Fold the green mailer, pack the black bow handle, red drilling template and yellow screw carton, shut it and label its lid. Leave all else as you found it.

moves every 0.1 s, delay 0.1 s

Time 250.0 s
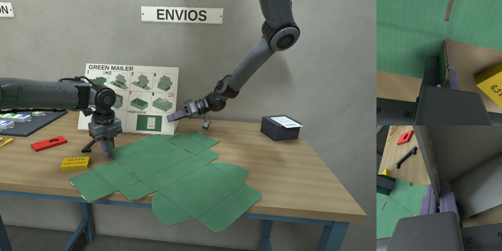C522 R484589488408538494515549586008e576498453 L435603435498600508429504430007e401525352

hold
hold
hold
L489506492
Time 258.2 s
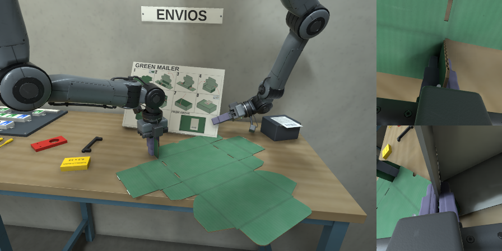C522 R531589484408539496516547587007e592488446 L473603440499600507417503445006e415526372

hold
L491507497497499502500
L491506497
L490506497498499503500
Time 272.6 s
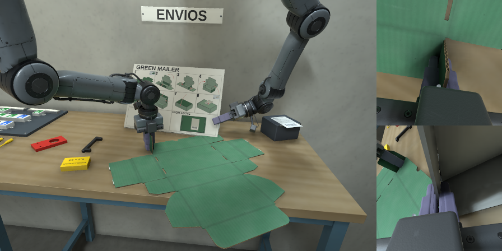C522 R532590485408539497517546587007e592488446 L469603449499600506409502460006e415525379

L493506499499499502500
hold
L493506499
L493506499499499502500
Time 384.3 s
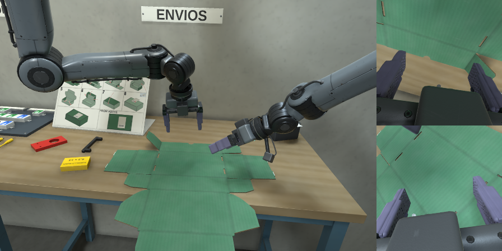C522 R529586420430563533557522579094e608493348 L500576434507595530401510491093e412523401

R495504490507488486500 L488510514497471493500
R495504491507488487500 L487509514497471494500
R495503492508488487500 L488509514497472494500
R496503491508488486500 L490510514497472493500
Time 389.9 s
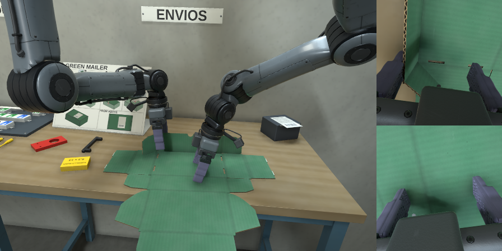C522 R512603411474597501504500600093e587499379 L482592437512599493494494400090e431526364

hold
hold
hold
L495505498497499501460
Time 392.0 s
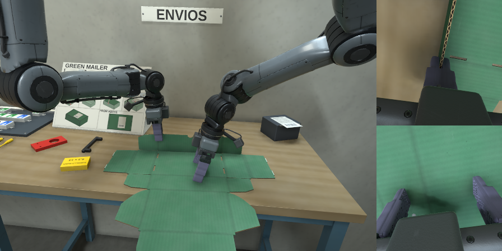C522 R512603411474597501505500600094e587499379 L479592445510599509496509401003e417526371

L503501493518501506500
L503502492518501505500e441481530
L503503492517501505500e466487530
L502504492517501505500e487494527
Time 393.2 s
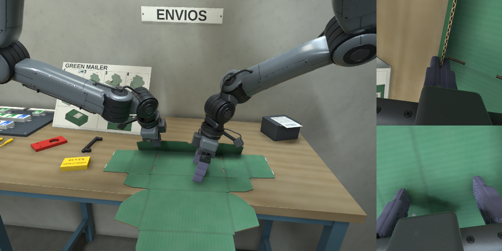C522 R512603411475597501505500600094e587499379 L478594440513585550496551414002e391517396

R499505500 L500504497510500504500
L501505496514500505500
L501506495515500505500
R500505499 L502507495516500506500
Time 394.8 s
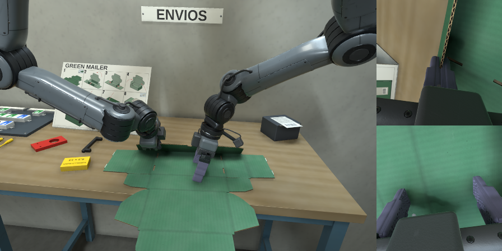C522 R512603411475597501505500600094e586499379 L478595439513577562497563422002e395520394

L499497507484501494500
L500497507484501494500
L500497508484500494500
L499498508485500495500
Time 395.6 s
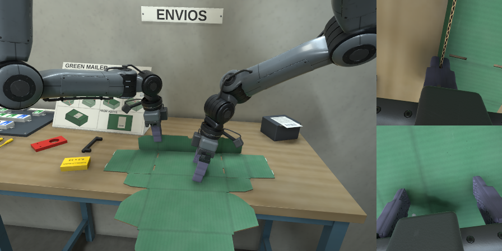C522 R512603412475597501506500600094e586499379 L478592445511599511495512401002e415526371

hold
hold
hold
Le496501504
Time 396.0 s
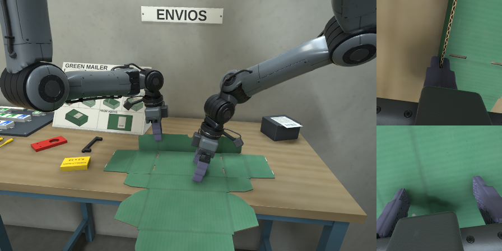C522 R512603412475597501506500600094e586499379 L478592446510599503495503400002e424527370

Le493501508
Le491501510
Le488500512
Le487500513
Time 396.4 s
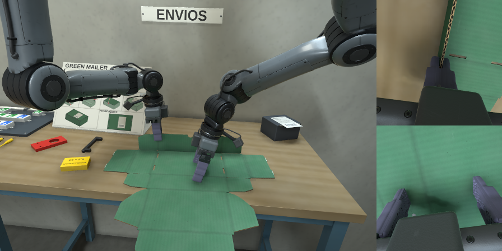C522 R512603412475597501506500600094e586499379 L478592446511599503496503400002e423527374

Le485499514
Le482499515
Le480498517
Le477497518
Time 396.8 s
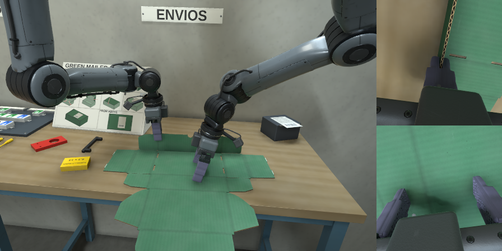C522 R512603412475597501506500600094e586499379 L478592446511599503496503400002e420527381

Le474495519
Le472493520
Le470491522
Le469489523
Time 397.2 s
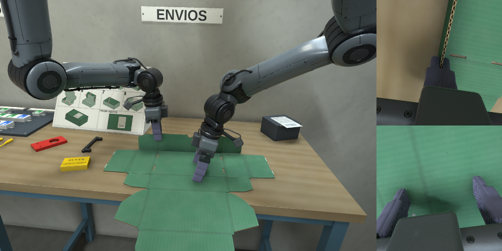C522 R512603412475597501506500600094e586499379 L478592446510599503496503400002e413525393

Le471487523
R501499499 L501501500e477488519
R501485499 L502501500e489494510
R506468500501501500500
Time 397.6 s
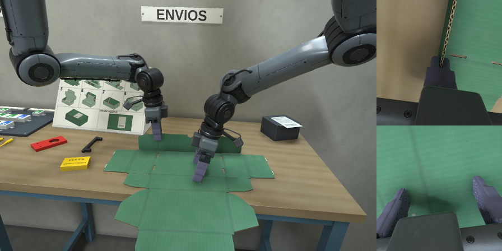C522 R512603411475597501505500600094e587499379 L478592446510599503496503400002e405520406

R519457502504504500500
R532457501506506499500 L500502499500496500500
R542463500507507498500 L497502497500489500500
R547472498507507499500 L494502494500483500500
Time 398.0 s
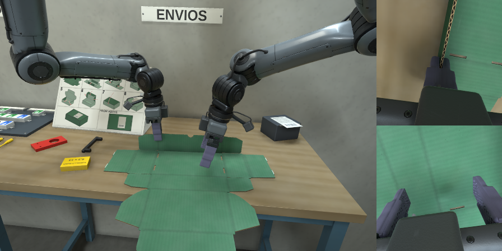C522 R519586409478597507510495599094e598491374 L478592446510599503498503400002e405520406

R553482496506507499500e550475473 L494502490500479500500
R557488495506507499500e549473466 L496502487500477500500
R557490495507507499500e547472460 L500502485500476500500
R557490494507507499500 L503502481500475500500
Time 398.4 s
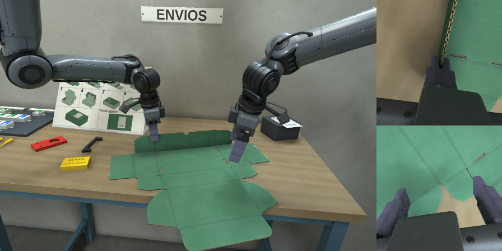C522 R540577400484597518521485597094e614480355 L474592443509599506528504404002e403521399

R556489495507507499500 L507502478500475500500
R556490495507507498500 L511502475500474500500
R557490495507507498500 L515502474500473500500
R545491496505506499500 L518502473500473499500
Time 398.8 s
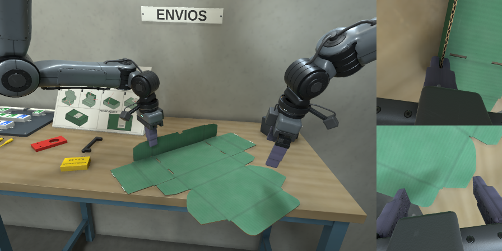C522 R562572388492596528530475592094e623466329 L474592434506599509562504422002e401523386

R522496498 L522502473500473499500
R504500500 L524502473500473500500
L527502473500473500500
L531502473500473499500
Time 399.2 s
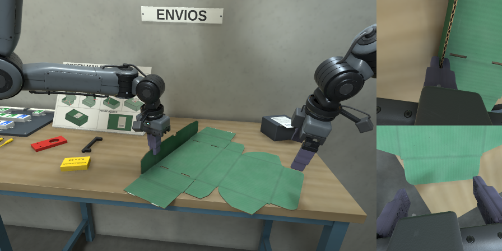C522 R573570383496595532534471589094e623458318 L478592420501599511589504454002e398522381

L533502474499474499500
L535502474499474499500
L537502474500474499500
L537502476500475500500
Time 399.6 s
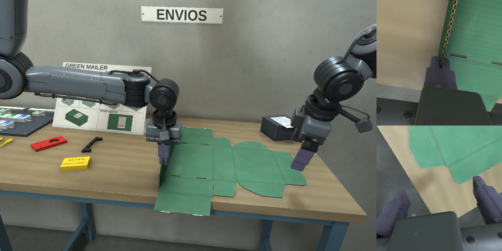C522 R573570383496595532534471589094e623459318 L487592404497599511600504494002e401523384

L537502479500475500500
L538502484499475499500
L538502492499475499500
L536502499500475500500
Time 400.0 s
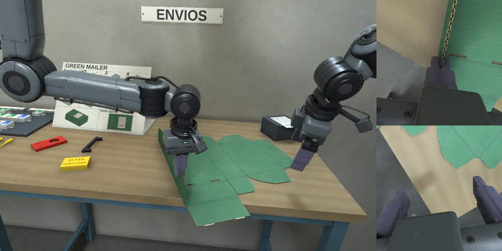C522 R573570383496595532534471589094e623459318 L499592390493599509595503533002e413526386

L534502506500476500500
L532502511500477499500
L530502517500478499500
L527502520500479500500
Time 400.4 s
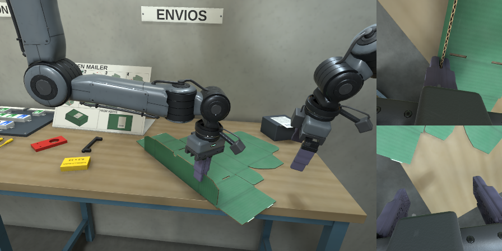C522 R573570383496595532534471589094e623459318 L514592387491599506576504565002e429527384

L523502521500481500500
L519502522501483500500
L516502523501485500500
L512502519500488500500
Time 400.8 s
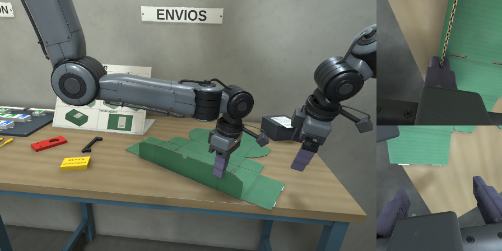C522 R573570383496595532534471589094e623459318 L527592391489599503554504584002e444525383

L505502510500494500500
hold
hold
hold
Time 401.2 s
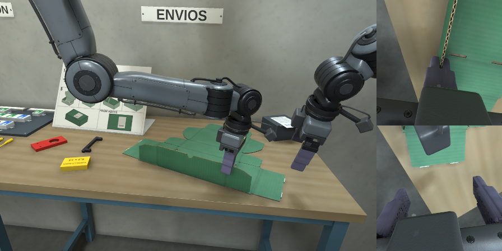C522 R573570383496595532534471589094e623459318 L532592395489599502545503589002e449524383

L499502500500500500540
L499502500500500500540
L499502500500500500540
L499502500500500500540
L499502500500500500540
L500501500500500500532
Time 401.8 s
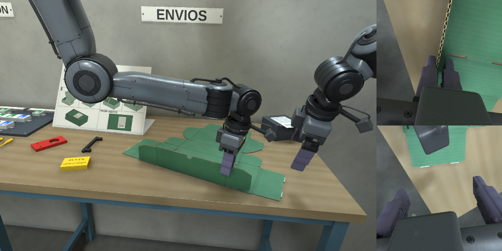C522 R573570383496595532534471589094e623459318 L531593395489599502545503589019e449524383

hold
hold
L500493500
L500479500
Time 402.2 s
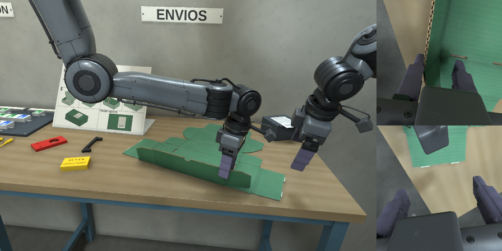C522 R573570383496595532534471589094e623459318 L531593395489599502545503589043e449524383

L500470503
L500470507
L500477508
L500489505
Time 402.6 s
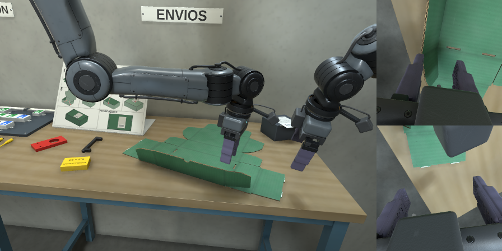C522 R573570383496595532534471589094e623459318 L532580397490599502545503589044e448524385

hold
hold
hold
hold
R500501500e499497503 L500501500e501495497
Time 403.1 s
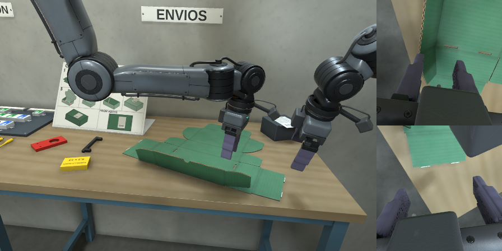C522 R573570383496595532534471589094e623459318 L533579397489599502545503589044e449524386

Re498495505 Le502489496
Re497494505 Le502486497
Re497494505 Le502486498
R500500500e498494504 L500500499e502488498
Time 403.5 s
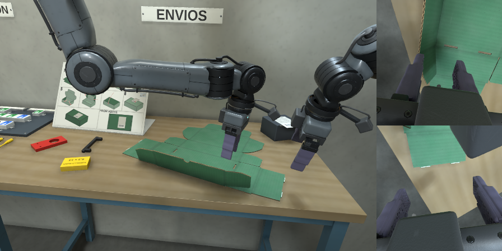C522 R573570383496595532534471589094e623457320 L533579397489599502545503589044e449520385

R500499500e499496502 Le501492499
Re500498501
hold
hold
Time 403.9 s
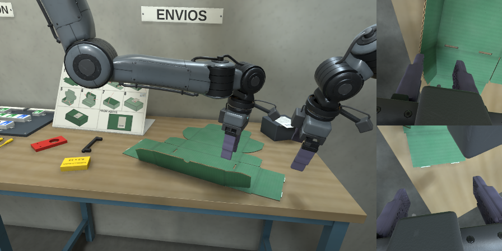C522 R573570383496595532534471589094e623455321 L533579397489599502545503589044e449516384

hold
R500500500
B500505497
B500518491
B500534484
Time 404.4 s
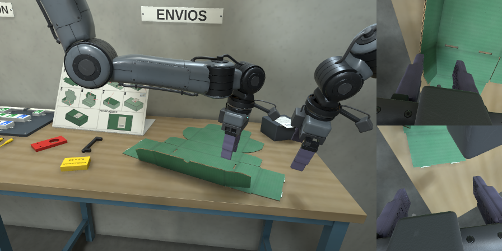C522 R573570383497595532535471589094e622455321 L532579397490599502546503589044e449516385

B500544480
B499544480
B499534483
B500518491
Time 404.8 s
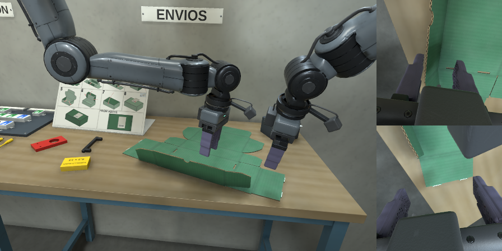C522 R556570384498595532540471587094e604455319 L517579401489599503551503586044e435516393

hold
hold
hold
L499500500
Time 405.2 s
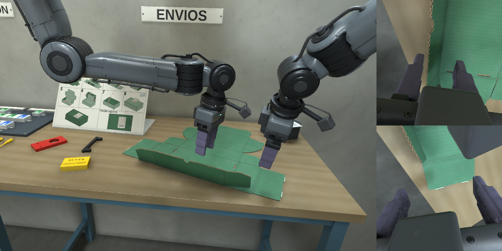C522 R555570384499595532541471587094e600455319 L516579401490599502551503586044e431516395

hold
hold
hold
R482505514497500501500 L492501500500514501460
R465509528495500502500 L485501501501528502460
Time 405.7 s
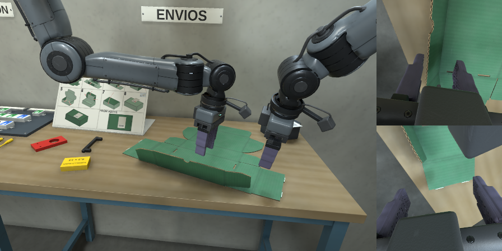C522 R555570385498595531541472587094e600455319 L515579401490599503554503584044e432516395

R456510534494500503500 L480501503501533503460
R459511532493501502500 L483501501500533502500
R460510532493501502500 L485501500500533502465
R458510532494500503500e465519541 L483501501501533502500
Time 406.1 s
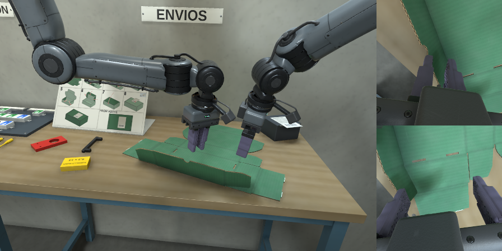C522 R544575406491596525543481588094e598467340 L509579405490599511588503547013e424518399

R459512531494500502500 L483501501501532502500
R461516529494500502500 L484502500500532502500
R465526523494500503500 L484502501500532503500
R470536517494500503500 L485501501501532502500
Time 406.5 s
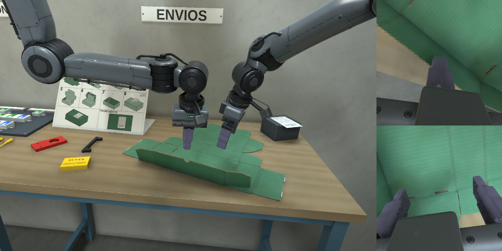C522 R534582426484597519544490589094e590476362 L502580409495598517600505498000e416519404

R473543512494500502500 L485501500501533502500
R476541509494501502500 L484501500500533503500
R487525505 L484501501500532502500
R498508502 L485502500501532502500
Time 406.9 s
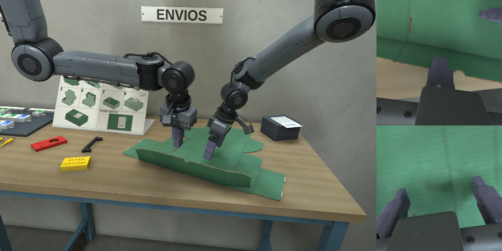C522 R526599435477597512545500589094e575487376 L496580412502598521586509450000e407518408

L486502500501532502500
L485501501500532502500
L484501500500532502500e481493508
L485501500501533502500e480491514
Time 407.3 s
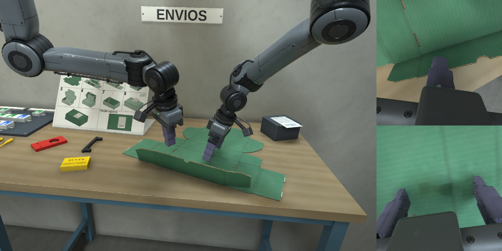C522 R526600435477597512545500589094e574488376 L490581415510598520551512415000e398516413

L485501501501533503500e479490515
L485502499501532503500e479489516
L485502499500532502500e479486520
L485501499500532502500
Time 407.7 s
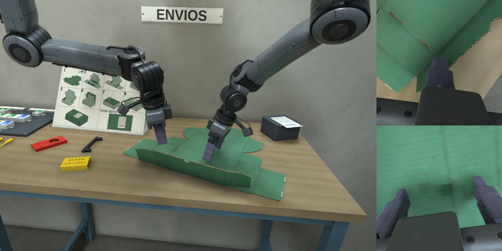C522 R526600435477597512545500589094e574488376 L483582418517597516502516401000e393511424

L485501499500532502500
R500500500 L486502498500530502500
L491501499500519501500
hold
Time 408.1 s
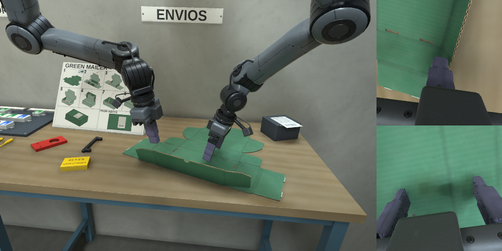C522 R526600435477597512545500589094e574488376 L477582420520598509457517411000e388504436

hold
hold
R501507501500499500500 L492500489501499504500
R502513501 L485501477501498508500
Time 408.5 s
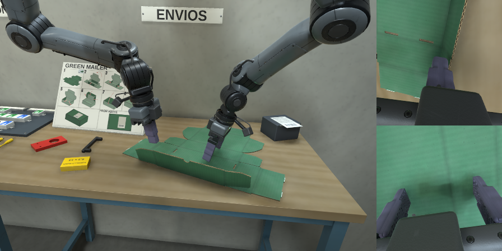C522 R526600436477597512545500589094e574488376 L477582420520598509456517412000e388503437

R501514499 L483507473500498509500
R500510500 L485514478500498508500
R500509500 L488523488500498505500e501498506
Re496502502 L492529498500498502500e501495516
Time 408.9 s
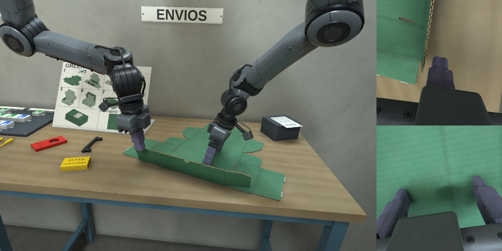C522 R526603435477597511545500590094e572489377 L466587413509599515456517412000e386505432

L494521512500492499500e500497509
L494510520500485497500
L493503526500482497500
L494501528500482497500
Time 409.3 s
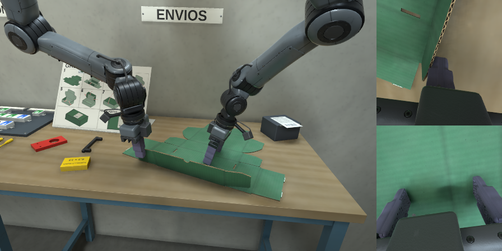C522 R526603435477597511545500590094e572488378 L466594420508598516471517406000e387504436

L499500529500482496500
L504499529500482497500
L511499526500482497500
L518499523500481497500
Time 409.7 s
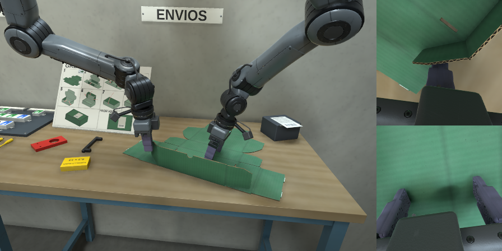C522 R527603435477597511545500589094e572488378 L473595431508599515499515401000e389506433

L522499517500481497500
L526499511501482497500
R500509500 L528499505501482497500
L528500498500482496500
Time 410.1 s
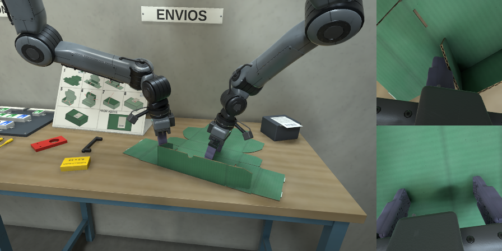C522 R527603436477597511545500589094e572488378 L485594432507599516528513405000e398511427

L526501492500482496500
L521500488500482497500e514505493
L516500486500482497500
L512500489500482497500
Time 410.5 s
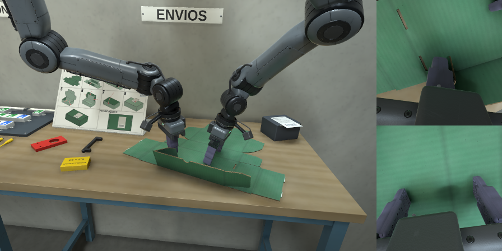C522 R527603436477597511545500589094e572488378 L493594425508599515554509416000e404515420

L504499505500482497500
L496498525501482497500
L491499534500482497500
L492499532500484497500
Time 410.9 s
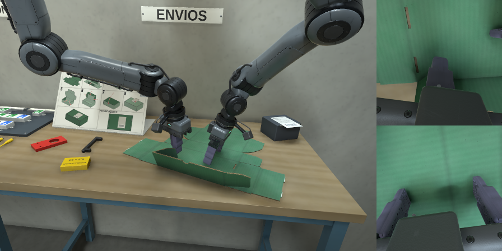C522 R527603436477597511545500589094e572488378 L496594429508598516576505435000e406516416

L495499519500490498500
L497499507
L499500500
hold
